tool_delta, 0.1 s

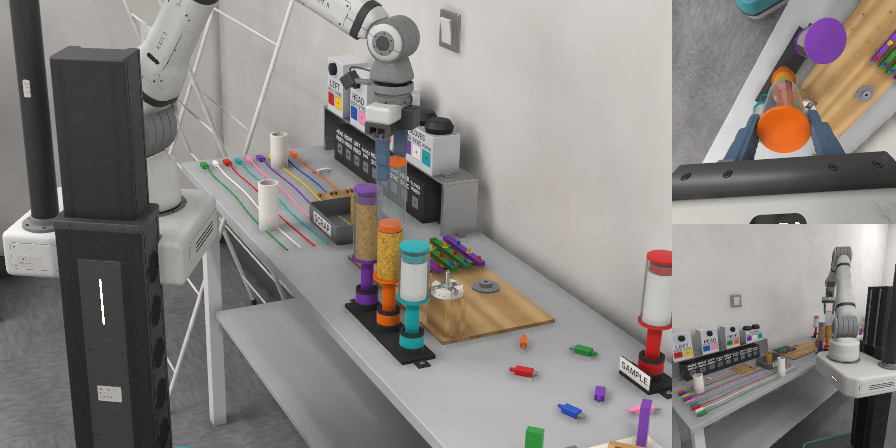R 96 606 1813, 0 100 0, 49 0 87, 52. Base. Camera 919, 0 36 93, 100 0 0

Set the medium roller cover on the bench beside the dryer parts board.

R499500488500500500497 B500500500
